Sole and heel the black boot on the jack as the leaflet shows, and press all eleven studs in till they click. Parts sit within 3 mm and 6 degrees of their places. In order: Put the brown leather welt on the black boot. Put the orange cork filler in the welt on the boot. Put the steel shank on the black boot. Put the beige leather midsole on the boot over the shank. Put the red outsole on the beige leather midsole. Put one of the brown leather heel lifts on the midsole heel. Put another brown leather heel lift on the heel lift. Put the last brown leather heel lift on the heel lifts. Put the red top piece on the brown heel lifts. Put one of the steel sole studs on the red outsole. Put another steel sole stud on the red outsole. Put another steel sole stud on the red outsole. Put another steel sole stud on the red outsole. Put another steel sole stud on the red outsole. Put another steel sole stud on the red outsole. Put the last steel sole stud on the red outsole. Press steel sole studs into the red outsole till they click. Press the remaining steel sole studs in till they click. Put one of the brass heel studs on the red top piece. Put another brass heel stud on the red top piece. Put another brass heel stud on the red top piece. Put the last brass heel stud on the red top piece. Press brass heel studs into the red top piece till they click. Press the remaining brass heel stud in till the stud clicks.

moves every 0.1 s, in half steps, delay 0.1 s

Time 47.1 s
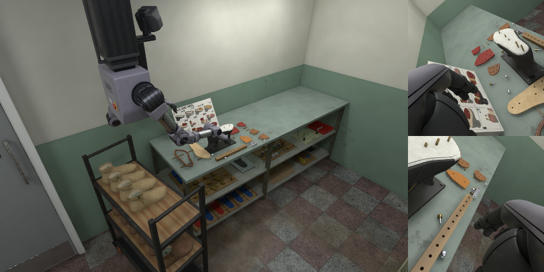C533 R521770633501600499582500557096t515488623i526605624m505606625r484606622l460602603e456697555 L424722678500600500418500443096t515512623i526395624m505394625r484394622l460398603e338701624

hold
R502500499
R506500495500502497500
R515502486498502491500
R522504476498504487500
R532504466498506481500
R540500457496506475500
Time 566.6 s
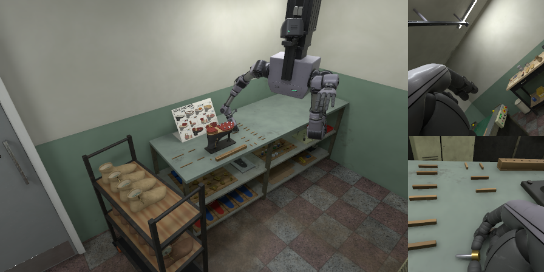C533 R568811757543589511507508401004t516532608i522559610m505543574r489540566l473538560e574695763 L633643516477575438547564561096t515512623i526395624m505394625r484394622l460398603e659701565

Rt500502499i500498499l500500499
Rt500504498i500497497m500500497r500500497l500500497
Rt500503499
R502502499i500498499m500500497r500500497
Rm500500497r500501497l500500498
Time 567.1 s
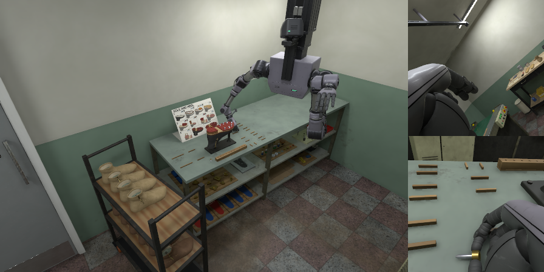C533 R568812757543589511507508401002t516533608i522557609m505543572r489540563l473538557e574695763 L633643516477575438547564561096t515512623i526395624m505394625r484394622l460398603e659701565

Rl500501498
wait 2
Rt500503500i500497499m500501499l500500499
Rm500501498r500501499
Rt500504499r500501498l500501499
Ri500496498m500500498r500501498l500501498
Rm500500498
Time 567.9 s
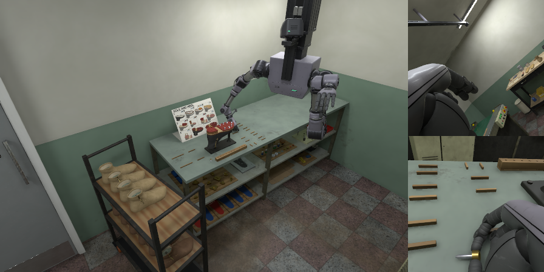C533 R568812757543589511507508401003t516533608i522557610m505544567r488542560l473539554e574695763 L633643516477575438547564561096t515512623i526395624m505394625r484394622l460398603e659701565

Rr500500499
Rr500500499
R500500500
R499488498
R495474496499498498500
R484460492497492500500t501503500i500497499
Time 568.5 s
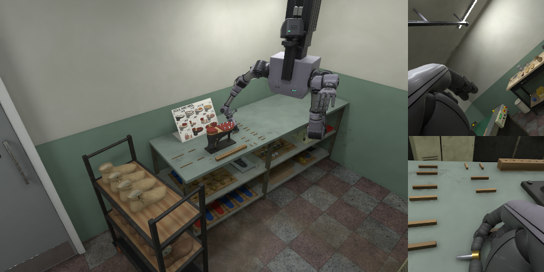C533 R568810756543589511507508401002t515533608i522557609m505544565r488542558l472539552e573692765 L633643516477575438547564561096t515512623i526395624m505394625r484394622l460398603e659701565

R474454482493486500500t501502500i500498499m500500501r500500501l500500501
R463458471488478504500m500500502r500499502
R454466462485472504500l500499502
R449468459484468505500
R446468458484466505500
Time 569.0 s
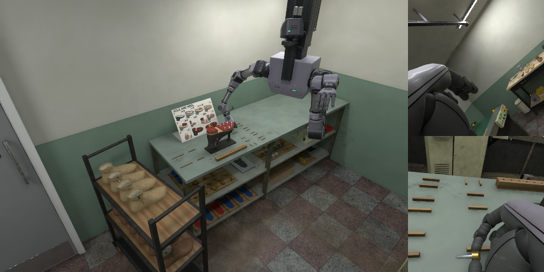C533 R560801751540591511522502402003t515533609i522557610m505544567r488541559l473539554e565685767 L633643516477575438547564561096t515512623i526395624m505394625r484394622l460398603e659701565

R447468460484466505500
R446468458482466506500
R446466458481468505500
R441462459479468506500
R437458460475470507500
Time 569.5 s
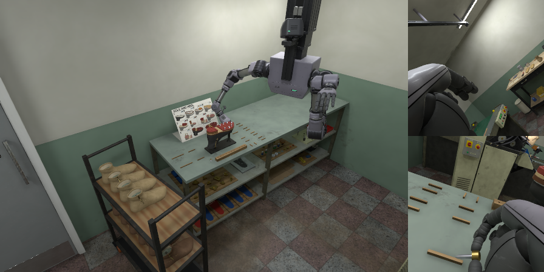C533 R546792740533594507550489414003t515533609i522557610m505544567r488541560l473538554e555682763 L633643516477575438547564561096t515512623i526395624m505394625r484394622l460398603e659701565

R433454461473474508500
R431450462470478507500t501503498i500497498
R431448465469480506500t501504498i499496498l500500499
R429446469465484507500t501505498m500500499r500501499l500501499
R430446470465486507500m500500498l500501498
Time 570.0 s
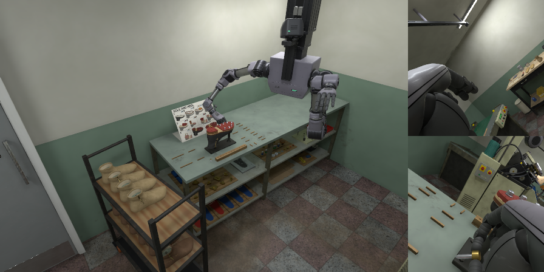C533 R529780730526596491569475433003t515533608i522557609m505544567r488541560l473538554e546678757 L633643516477575438547564561096t515512623i526395624m505394625r484394622l460398603e659701565

R431444472465488507500r500501498
R431446469465488507500
R435448464463488508500m500500499
R443450455463488508500
R450452445464488509500
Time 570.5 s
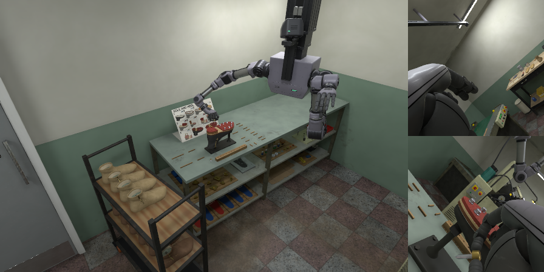C533 R511766721523590464578461452002t515534608i522557609m505544565r488542558l472539552e539680750 L633643516477575438547564561096t515512623i526395624m505394625r484394622l460398603e659701565

R460458437467488513500
R468462429468488514500
R477464417468488517500t502503499m500500501
R487466407469488519500i500497499r500500501l500500501
R493470405470488520500t501503499m500500502r500499502
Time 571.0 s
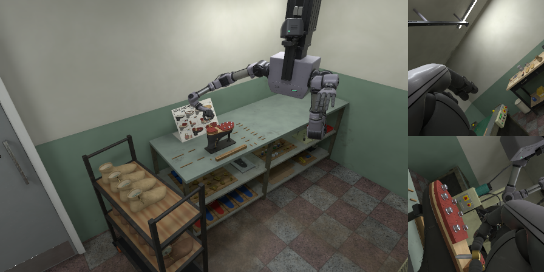C533 R501754703519578441587459473002t515534608i522557609m505544565r488542557l472539552e535683744 L633643516477575438547564561096t515512623i526395624m505394625r484394622l460398603e659701565

R497474410472488519500m500500502l500499502
R497480417475490517500
R498498434480492513500
R497516457487496510500
R500524477492498506500
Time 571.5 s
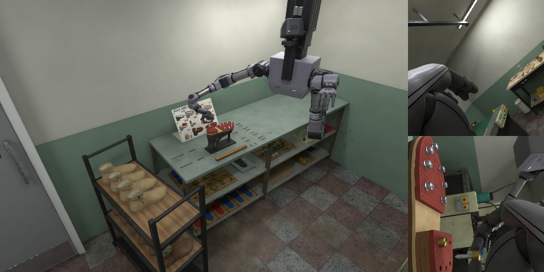C533 R499748680514566426595469491003t516533608i522557610m505544567r488541559l473538554e534686740 L633643516477575438547564561096t515512623i526395624m505394625r484394622l460398603e659701565

R500522490
R500512500
hold
hold
hold
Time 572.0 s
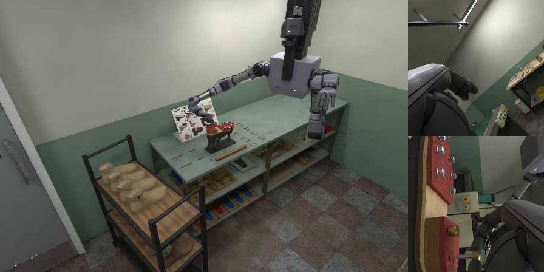C533 R499752677513563424596472493003t516533608i522557610m505544567r488541559l473538554e535691737 L633643516477575438547564561096t515512623i526395624m505394625r484394622l460398603e659701565

hold
R500502500
R497504500
R497506500
R497506500
R500506500
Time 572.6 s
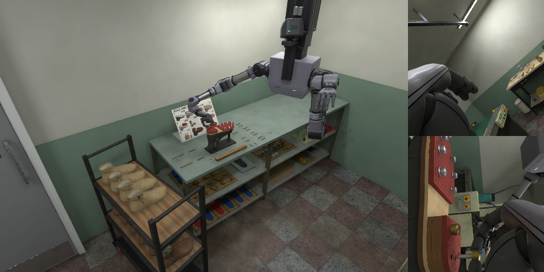C533 R499753677513563424596472493003t516533608i522557610m505544567r488541559l473538554e535691736 L633643516477575438547564561096t515512623i526395624m505394625r484394622l460398603e659701565

R500506500
hold
R500502500
R500502500
hold
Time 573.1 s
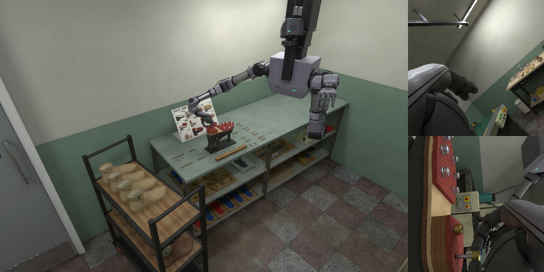C533 R499754677513563424596472493003t516533608i522557610m505544567r488541559l473538554e535692735 L633643516477575438547564561096t515512623i526395624m505394625r484394622l460398603e659701565

R500502500
R500502500
hold
R500502500
hold
R500502500
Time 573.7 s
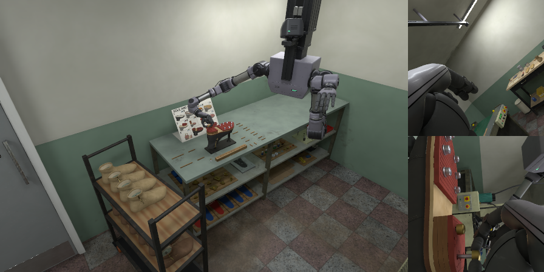C533 R499755677513563424596472493003t516533608i522557610m505544567r488541559l473538554e535693734 L633643516477575438547564561096t515512623i526395624m505394625r484394622l460398603e659701565

hold
R500502500
R500504500
R500508500
R500510500
R500510500
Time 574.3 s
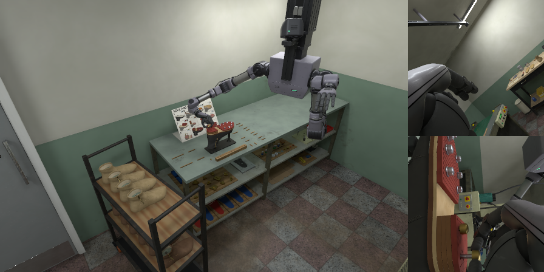C533 R499756677513563424596472493003t516533608i522557610m505544567r488541559l473538554e536694733 L633643516477575438547564561096t515512623i526395624m505394625r484394622l460398603e659701565

R500510500
R500508500
hold
hold
Rm500500501r500500501
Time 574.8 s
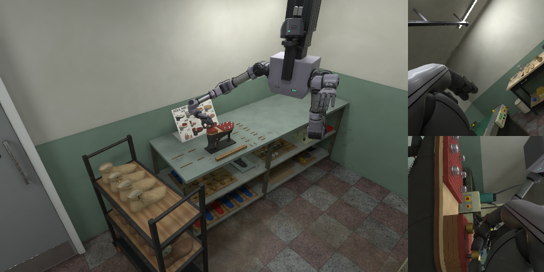C533 R499758677513563424596472493003t516533608i522557610m505544567r488541560l473538554e536695732 L633643516477575438547564561096t515512623i526395624m505394625r484394622l460398603e659701565

Rt500501499i500498499
Rt500499500i500500501m500500499r500500499
Ri500501500m500500499r500500499
hold
Rt500499500i500501499
Rt500498500i500502500
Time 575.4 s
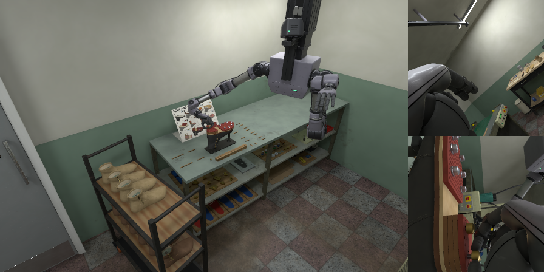C533 R499758677513563424596472493005t516532608i522559610m505544567r488541559l473538554e536695732 L633643516477575438547564561096t515512623i526395624m505394625r484394622l460398603e659701565

Rt500494500i500506500m500500501r500500501
Rt500492501i501509500m500499504r500499504l500499503
Rt500495500i501507500m500499505r500499505l500499504
Rm500500505r500499505
Rm500500504l500500502
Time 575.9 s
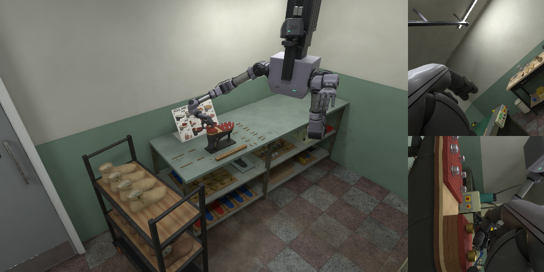C533 R499758677513563424596472493016t515525609i523567610m505543571r489540563l473538558e536695732 L633643516477575438547564561096t515512623i526395624m505394625r484394622l460398603e659701565

Rr500500502
Rl500500501
hold
R501496502
R500488503
R497476502
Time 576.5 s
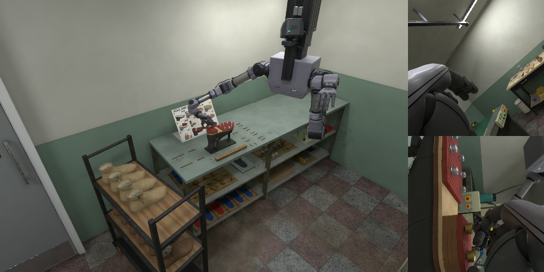C533 R499757677513563424596472493016t515525608i523568610m505543574r489540566l473538559e536695732 L633643516477575438547564561096t515512623i526395624m505394625r484394622l460398603e659701565

R495462496
R491458492
R490462487
R492474489
hold
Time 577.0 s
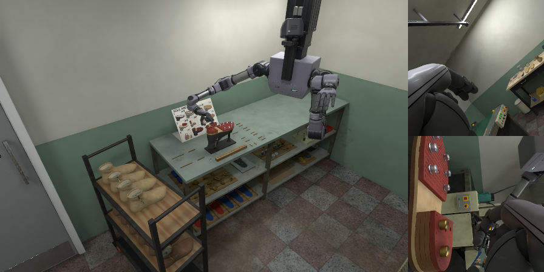C533 R497748676513564424596472493016t515525608i523568610m505543574r489540566l473538559e534689736 L633643516477575438547564561096t515512623i526395624m505394625r484394622l460398603e659701565

hold
hold
R498504511509506496500
R494510525520512490500
R491516542531518484500
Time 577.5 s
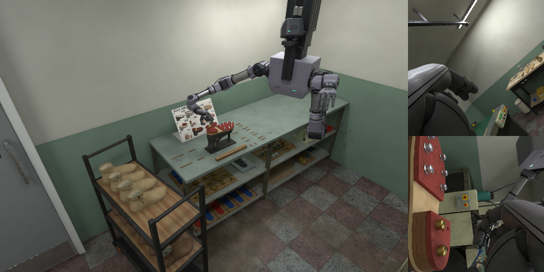C533 R496749678512568427594469487016t515525608i523568610m505543574r489540566l473538559e534688737 L633643516477575438547564561096t515512623i526395624m505394625r484394622l460398603e659701565

R490520550541522481500
R488524557550528477500
R486526561555532476500
R486528561556532475500
R485530559556532475500
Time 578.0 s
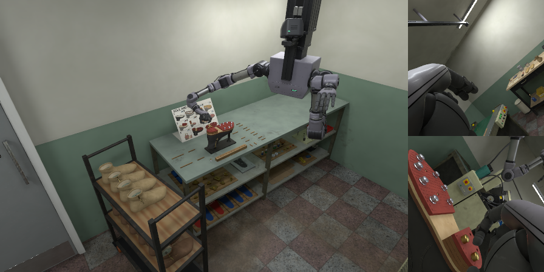C533 R494755692513588455582465454016t515525608i523568610m505543574r489540566l473538559e534685740 L633643516477575438547564561096t515512623i526395624m505394625r484394622l460398603e659701565

R485530559556532475500
R483530561556534475500
R482532562556536478500
R478536557554540482500
R477540555549548488500
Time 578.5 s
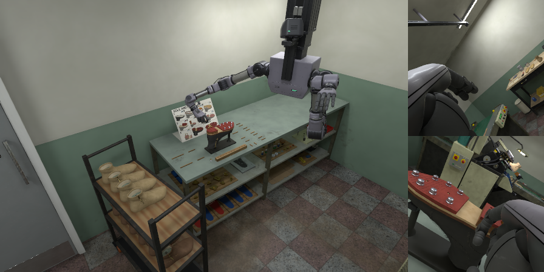C533 R490763709527596495555481419016t515525608i523568610m505543574r489540566l473538559e533688735 L633643516477575438547564561096t515512623i526395624m505394625r484394622l460398603e659701565

R473540551545554496500
R470538543540556507500
R470538533535558513500
R477542523535558519500
R487546515539556518500
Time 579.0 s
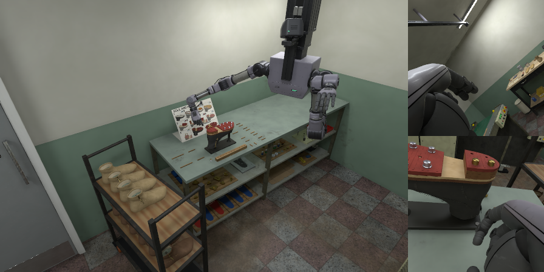C533 R483774721529594518503518402016t515525608i523568610m505543574r489540566l473538559e536688740 L633643516477575438547564561096t515512623i526395624m505394625r484394622l460398603e659701565

R501550504545550513500
R514556495549544505500
R529560485556538498500
R535554481555534496500
R525524486539530515500
